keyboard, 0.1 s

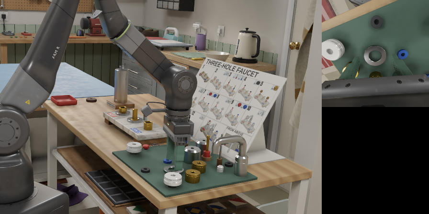R 64 454 1181, 0 100 -1, -25 1 97, 73. Base. Camera 495, 1 25 97, 100 -6 0

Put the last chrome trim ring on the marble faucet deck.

> f5
